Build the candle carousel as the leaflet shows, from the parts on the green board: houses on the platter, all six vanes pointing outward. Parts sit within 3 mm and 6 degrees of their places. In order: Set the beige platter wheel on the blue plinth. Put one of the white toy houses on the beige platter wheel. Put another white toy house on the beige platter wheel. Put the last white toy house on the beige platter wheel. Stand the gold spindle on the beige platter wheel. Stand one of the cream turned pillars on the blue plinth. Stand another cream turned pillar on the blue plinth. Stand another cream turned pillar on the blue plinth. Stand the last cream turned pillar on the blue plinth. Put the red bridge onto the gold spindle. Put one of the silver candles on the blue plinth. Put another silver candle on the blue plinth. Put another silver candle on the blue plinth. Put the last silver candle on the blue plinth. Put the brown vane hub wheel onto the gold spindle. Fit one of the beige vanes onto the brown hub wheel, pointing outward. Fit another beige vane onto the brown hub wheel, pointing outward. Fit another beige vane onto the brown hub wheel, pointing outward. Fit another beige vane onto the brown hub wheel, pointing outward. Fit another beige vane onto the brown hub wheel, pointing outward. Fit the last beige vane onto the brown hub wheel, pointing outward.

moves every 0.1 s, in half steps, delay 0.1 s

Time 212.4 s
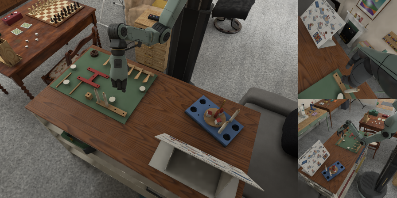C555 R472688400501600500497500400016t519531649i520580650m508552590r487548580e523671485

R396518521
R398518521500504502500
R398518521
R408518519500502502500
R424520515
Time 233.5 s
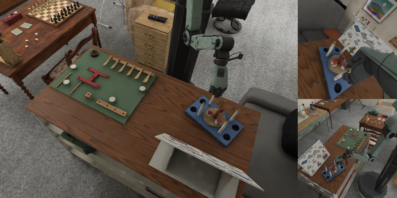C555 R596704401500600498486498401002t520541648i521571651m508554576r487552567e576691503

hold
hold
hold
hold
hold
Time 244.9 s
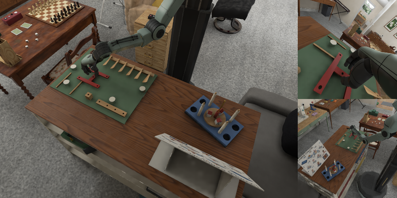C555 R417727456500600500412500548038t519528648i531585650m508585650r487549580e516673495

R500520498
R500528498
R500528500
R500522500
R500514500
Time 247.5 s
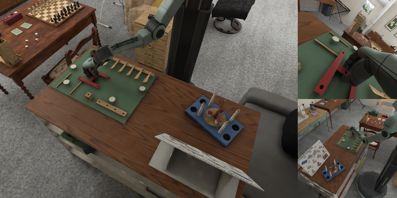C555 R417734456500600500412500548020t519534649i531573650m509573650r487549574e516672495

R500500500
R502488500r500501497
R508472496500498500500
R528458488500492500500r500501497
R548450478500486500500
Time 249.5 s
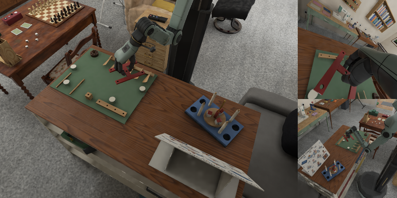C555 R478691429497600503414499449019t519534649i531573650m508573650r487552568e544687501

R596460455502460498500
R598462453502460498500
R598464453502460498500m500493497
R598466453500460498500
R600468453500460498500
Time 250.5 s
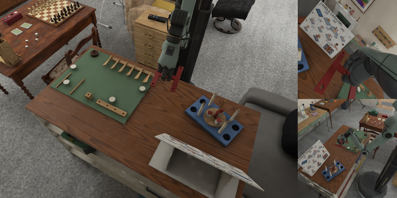C555 R532674405493600502471500404019t519534649i531573650m509572650r487552568e554684487

R596490459498460500500
R594492463500460500500
R590496463500460498500
R586500463500460498500
R584502465498460500500
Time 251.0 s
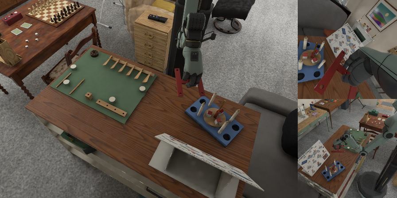C555 R557672395492600500508501400019t519534649i531573650m509572650r487552568e561681480

R582504467498460500500
R580508471500460500500
R576510471498460498500
R572512471498460498500
R572516473498462500500
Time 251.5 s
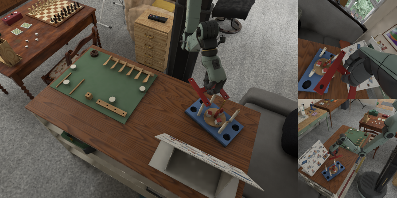C555 R579674386492600497544501410019t519534649i531573650m509572650r487552568e567678474

R574518473498462500500
R572522475498470498500
R566526479500478498500
R550528484500488498500
R532528488498494498500
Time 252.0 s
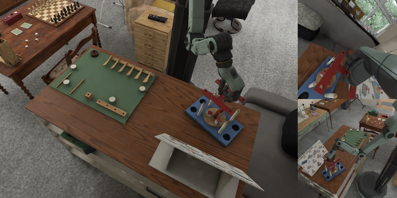C555 R597680380492600494567501426019t519534649i531573650m509572650r487552568e572675470

R516524494
R504518498
hold
R500504500
hold
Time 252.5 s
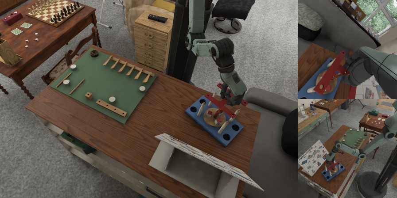C555 R600685379493600493568500427019t519534649i531573650m509572650r487552568e574676472

hold
hold
R498502500498500500500
R498504500496498500500
R498504502
hold
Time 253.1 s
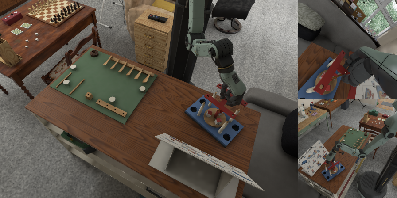C555 R600686379493599492569498428019t519534649i531573650m509572650r487552568e574676473

hold
Rt501511497m499492496
hold
hold
hold
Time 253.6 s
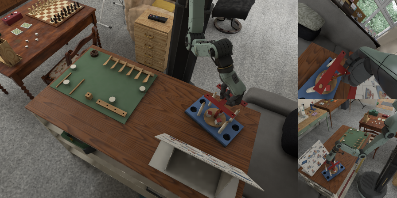C555 R600686379493599492569498428019t520534649i531573650m508572649r487552568e573677473

R500500498
hold
hold
R500504500
R500508500
R500510502
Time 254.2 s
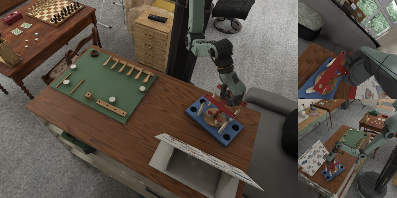C555 R600686378493599492569498428019t520534649i531573650m508572649r487552568e573677473

R500510502
R500510500
R500510500
R500510500
R500512500
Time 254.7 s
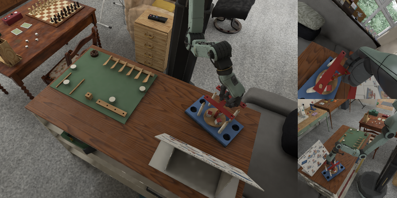C555 R600689378493599492569498427019t520534649i531573650m508572649r487552568e573677474

R500512500
R498510502
R498510502
R500510500
R500510500
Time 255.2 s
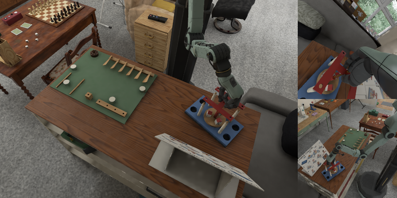C555 R600692379493599492569498427019t520534649i531573650m508572649r487552568e573679476

R500510500t499512497m500494497
R500510500
R500510500
R500512500
R500512500
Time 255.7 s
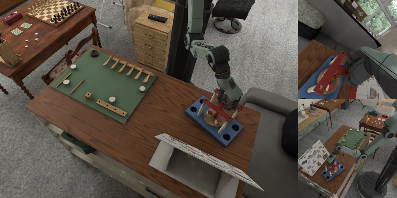C555 R600695378493599492569498428019t519534649i531573650m508572649r487552568e573679477

R500510502
R500510502
R500508500
hold
hold
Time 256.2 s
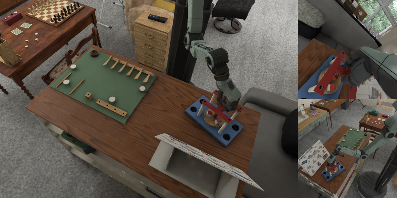C555 R600698379493599492569498427019t519534649i531573650m508572649r487552568e573680478

hold
R498500500504502498500
R498500502506502496500
hold
R500500500502500500500
hold
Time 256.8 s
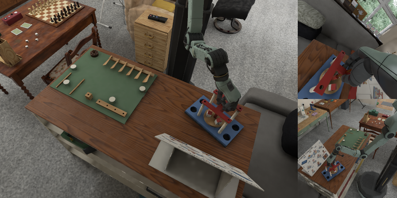C555 R600698379495600494568499427019t519534649i531573650m508572649r487552568e573680477

Rt501511497i499496498
hold
hold
hold
hold
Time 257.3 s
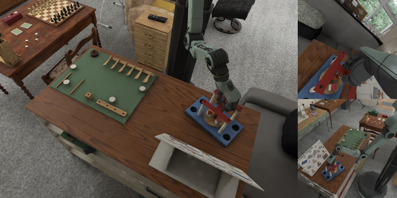C555 R600698379495600495568500427019t519534649i530573649m508572649r487552568e573679477

R500504500
R500508500
R500510500
R500510500
R500510500
R500512500
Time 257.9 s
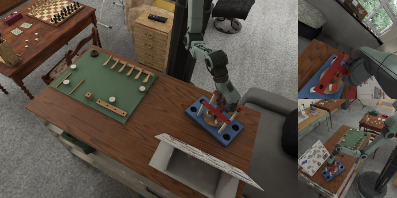C555 R600700379495600495568500427019t519534649i530573649m508572649r487552568e573680478

R500510500
R500506500
hold
hold
hold
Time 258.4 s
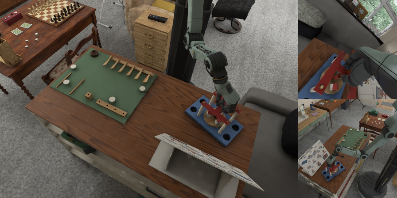C555 R600702379495600495568500427020t519534649i531573650m509572649r487552568e573680478

Rt500506499i500498500m500496499
Rt500501500i500499500m500499500
Rt500499500i500501500m500501500
hold
Rt500499500i500501500m500501500
Ri500502500m500501500
Rt500496500i500505500m500505500r500500501
Ri500506500m500507500r500498505
Rt500498499r500499506
Rt500501499m500504500r500499506
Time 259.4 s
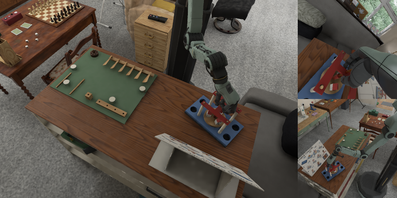C555 R600702379495600495568500427030t519529649i531579650m509578649r487551569e573680478

Rt500502500i500501500r500499506
Rr500498505
Rr500499504
hold
hold
R500484500
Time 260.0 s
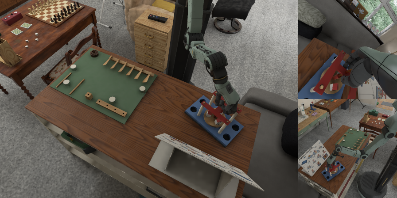C555 R600702379495600495568500427032t519531649i531581650m509582649r487549579e573680478

R500466500
R500454500
R500450502
R500446502
R500448500
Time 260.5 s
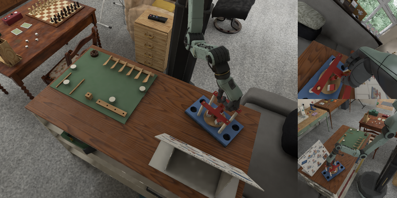C555 R600693379495600495568500427032t519531649i531581650m509582649r487549579e573678475

R500468500
hold
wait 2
Ri500501500
Rt500495501i499507502m499496498
Rt500482502i497521503m498481484
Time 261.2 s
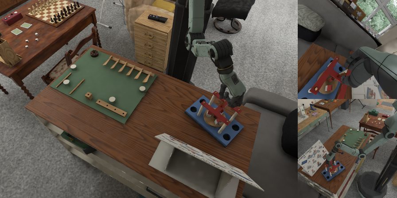C555 R600686379495600495568500427032t519531649i531581650m509582649r487549579e573676472

Rt500468501i493533501m498472464
Rt501467499i494534497m500478451
Rt500473497i493523496m501490460
Ri495510497m501497481
Rm501499493
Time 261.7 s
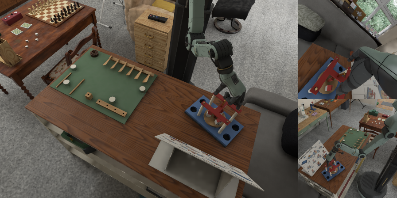C555 R600686379495600495568500427075t520493649i523622650m507553598r487549579e573676472

Rm500500496
hold
Ri500502499m500501498
hold
hold
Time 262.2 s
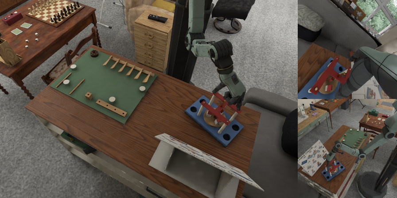C555 R600686379495600495568500427081t519487647i520623649m508552590r487549579e573676472

hold
hold
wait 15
R490484494t500508501i499498500
R476468490t500512501i499495500
R452458488498502502500t500514501i500493500
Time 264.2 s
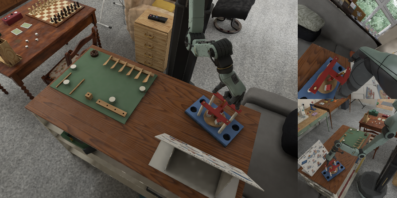C555 R599684378495600495568500427074t519491648i519616651m508553589r487549579e573675471

R428454491t500512500i500495498
R408462501496500504500t500511500i500497498
R398476513494500506500t500511500i500496499
R396492525496500506500t500511500i500494500
R398502531496502508500t500511500i500490500
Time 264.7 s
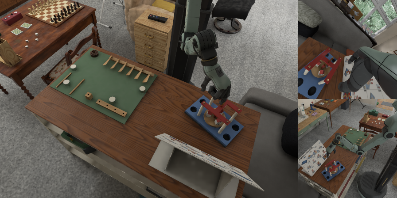C555 R576675378491599491568499426051t519510649i519608650m508553589r487549579e564673468

R398510533494502508500t500509500i500489500
R398514533494500508500t500502500i500489500
R398516533496500508500t500502500i500495500
R400518533496502508500t500502500i500495500
R400520533496502508500t500502500
